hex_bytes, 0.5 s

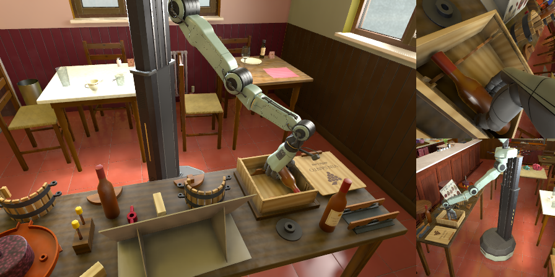R 356 770 850, 32 88 36, -88 42 -24, 48, tips 20 17 149, 27 83 150, 5 85 150, -17 83 145. Base. Camera 810, 1 57 82, 100 -2 0

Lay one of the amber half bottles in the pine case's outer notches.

7D37F377E7FA80C7F475C7F97B57FF8018898037FC876802802888801800800800
